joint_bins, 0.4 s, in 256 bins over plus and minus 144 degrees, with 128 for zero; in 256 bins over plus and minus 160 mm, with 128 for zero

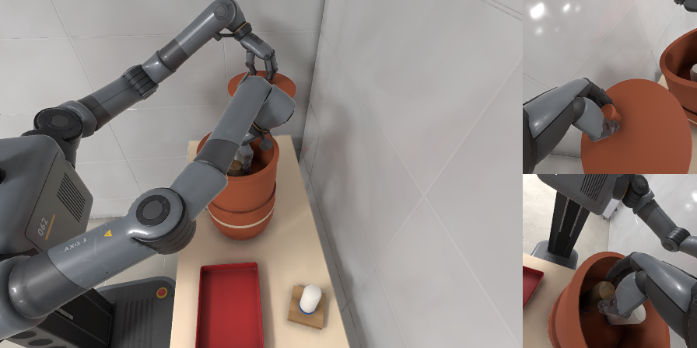R joints 100 11 -63 48 128 -104 -90, 521 130 341, 1 0 -100, -91 41 0, 42, tips 17 18 124, 26 77 125, 6 76 125, -14 42 56. L joints 58 67 -13 71 88 -88 -24, 656 427 427, 8 -6 -100, -81 58 -10, 19, tips 17 -29 123, 25 -65 125, 6 -64 124, -14 -58 121. Torso joints 552. Camera 471 -431 908, 15 66 -74, 98 -20 2

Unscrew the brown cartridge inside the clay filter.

126 143 124 150 129 151 156 146 128 122 128 129 132 128 128 133 128 128 126 133 128 128 128 128 128 128 128 11 128 128 128 128 128 128 128 128 128 128 128 128 127
